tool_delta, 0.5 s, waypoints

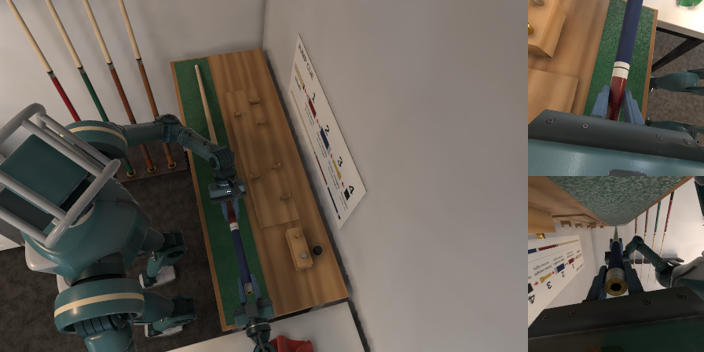R 9 1102 233, -24 10 96, -95 18 -26, 28. L -45 1122 443, 15 82 -56, -97 0 -25, 24. Base. Camera 1217, 5 88 47, 100 -5 0

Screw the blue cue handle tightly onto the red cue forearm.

R500501501498500573515 L502500499501501500477 B500500500
